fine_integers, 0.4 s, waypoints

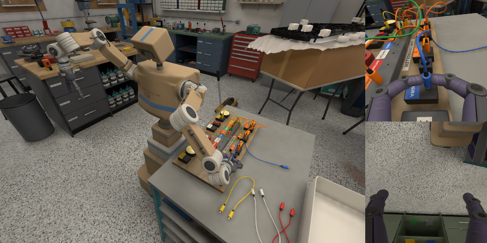R 430 -290 1112, 2 0 -100, 0 100 0, 126, tips 0 -74 146, 0 74 147. L 134 574 894, -90 -7 -42, -4 100 -7, 8, tips 0 14 129, 0 -11 130. Base. Camera 736 703 1551, -64 -48 -60, -60 80 0
43031,-29023,111237,16,31195,-25,12610,0,-7440,14611,0,7366,14673,13357,57360,89375,5,-20086,942,782,0,1382,12938,0,-1060,12962,0,0,0

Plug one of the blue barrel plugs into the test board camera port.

42982,-29020,111191,18,31195,1,12610,0,-7436,14613,0,7361,14675,13259,57332,88802,3,-20083,952,0,0,-24,11925,0,888,11709,-51,-29,-1
